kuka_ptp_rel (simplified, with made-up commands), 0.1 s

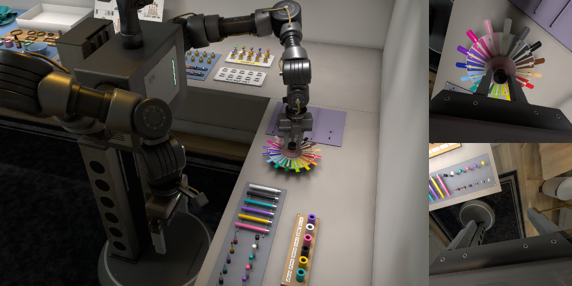R joints -8 136 5 124 -56 33 140, 369 -462 284, 0 0 -100, 0 -100 0, 110. L joints 101 20 -112 99 -70 7 98, 525 157 79, 0 0 -100, 94 33 0, 35. Torso joints 675. Base. Camera 691 -995 1023, -29 72 -63, 94 34 -3

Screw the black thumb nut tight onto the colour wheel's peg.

R: PTP_REL {A1 -0.05, A2 -0.06, A3 -0.01, A4 0.06, A5 0.03, A6 -0.12, A7 0.04}
L: PTP_REL {A1 -0.16, A2 0.04, A3 0.19, A4 -0.04, A5 -0.17, A6 -0.08, A7 11.72}
